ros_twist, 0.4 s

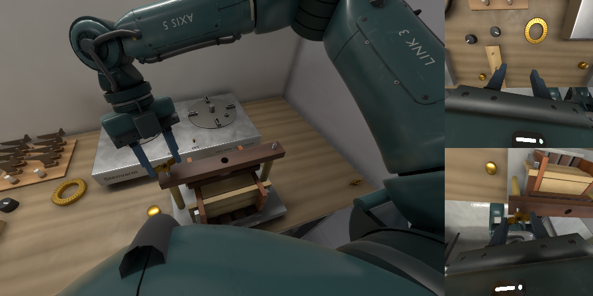R 341 23 1037, -32 -11 -94, 34 -94 0, 45. L 450 431 1037, 0 0 -100, -25 -97 0, 50. Base. Head -18 48. Camera 104 -24 1316, 64 -21 -74, -31 -95 0

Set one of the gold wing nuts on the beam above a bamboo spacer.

right_twist: {linear: {x: 0.000, y: 0.000, z: -0.010}, angular: {x: 0.00, y: 0.00, z: 0.00}}
right_gripper: {position: 0.035}
left_twist: {linear: {x: 0.000, y: 0.000, z: 0.000}, angular: {x: 0.00, y: 0.00, z: 0.00}}
left_gripper: {position: 0.050}
cmd_vel: {linear: {x: 0.000, y: 0.000}, angular: {z: 0.000}}
head: {pan: 0.00, tilt: 0.00}
